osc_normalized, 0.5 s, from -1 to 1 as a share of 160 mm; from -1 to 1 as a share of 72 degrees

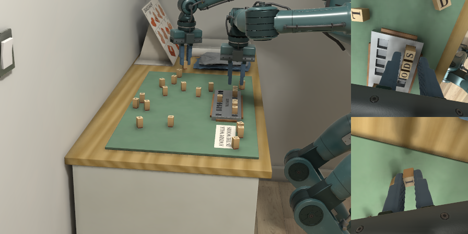R 605 -269 60, 1 1 -100, -89 -45 -2, 15. L 414 -49 62, 1 0 -100, -100 -1 -1, 27. Base. Camera 434 1583 562, 10 -93 -36, -99 -12 2

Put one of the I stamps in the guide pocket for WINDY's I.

[-0.155, 0.398, 0.200, -0.001, 0.004, -0.065, 0.80, -0.041, 0.726, 0.115, -0.002, -0.004, 0.135, 0.51, 0.000, 0.000, 0.000]
